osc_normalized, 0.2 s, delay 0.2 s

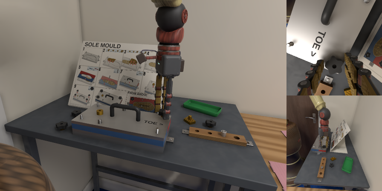R 539 -215 81, 0 0 -100, 92 39 0, 44. Camera 17 -252 320, 92 19 -35, 21 -98 3

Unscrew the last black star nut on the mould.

[-0.003, 0.001, -0.003, 0.016, -0.001, -0.667, 0.33]
